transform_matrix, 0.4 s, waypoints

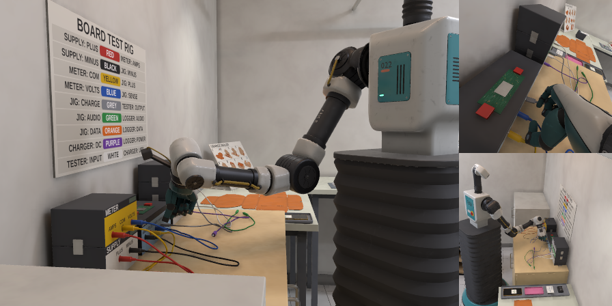R 485 -388 927, 29 -11 -95, -59 -80 -9, 16, tips 17 26 106, 17 70 108, 6 44 74, -10 40 62, -22 40 58. Base. Camera 853 590 1198, -50 -86 -8, -87 50 -1
matrix: 0.755 -0.590 0.286 0.485 -0.587 -0.803 -0.106 -0.388 0.292 -0.088 -0.952 0.927; gripper: 0.016; thumb: 0.017 0.026 0.106; index: 0.017 0.070 0.108; middle: 0.006 0.044 0.074; ring: -0.010 0.040 0.062; little: -0.022 0.040 0.058
base: 0.000 0.000 0.000

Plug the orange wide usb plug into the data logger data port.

matrix: 0.895 -0.172 0.411 0.464 -0.159 -0.985 -0.064 -0.347 0.416 -0.008 -0.909 0.959; gripper: 0.014; thumb: 0.017 0.025 0.107; index: 0.017 0.067 0.108; middle: 0.006 0.044 0.073; ring: -0.010 0.040 0.065; little: -0.021 0.039 0.059
